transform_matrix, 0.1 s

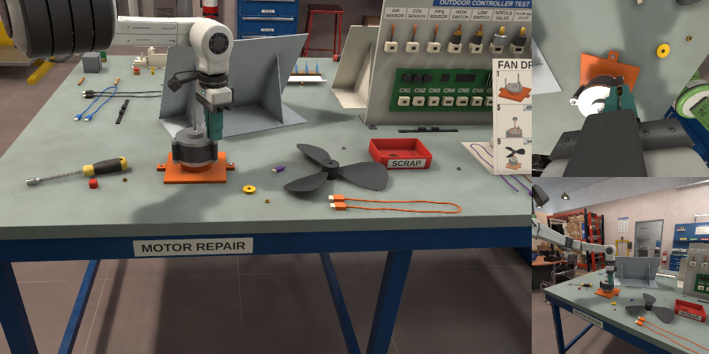R 794 -80 991, 0 -1 -100, -80 -60 1, 9. Base. Camera -211 -298 1479, 86 8 -51, 11 -99 4
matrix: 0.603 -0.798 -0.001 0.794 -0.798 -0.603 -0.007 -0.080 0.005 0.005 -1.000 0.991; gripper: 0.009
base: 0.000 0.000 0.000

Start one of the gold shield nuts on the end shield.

matrix: 0.162 -0.987 -0.001 0.794 -0.987 -0.162 -0.002 -0.079 0.002 0.002 -1.000 0.989; gripper: 0.000
